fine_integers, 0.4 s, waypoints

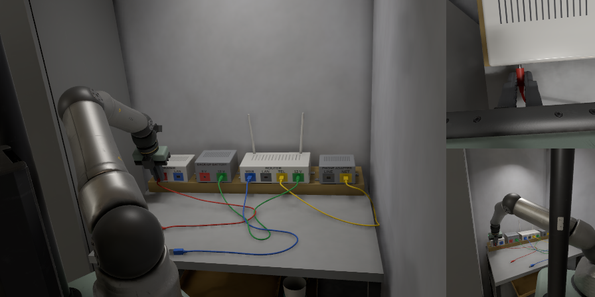R 404 626 72, 26 22 -94, 64 -77 -1, 10. Base. Camera -162 -590 621, 54 77 -34, 80 -60 -10
40411,62589,7242,-27994,-10096,-4947,1012,0,0,0

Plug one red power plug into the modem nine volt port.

41509,63452,7238,-27933,-10063,-5222,0,-46,66,7
